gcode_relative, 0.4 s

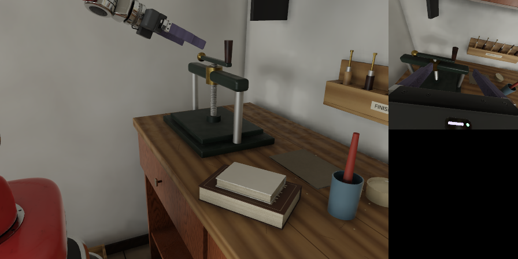R 583 292 348, 90 6 -44, 7 -100 1, 128. Camera 220 -594 429, 36 86 -35, 92 -39 -1

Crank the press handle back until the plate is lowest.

M2
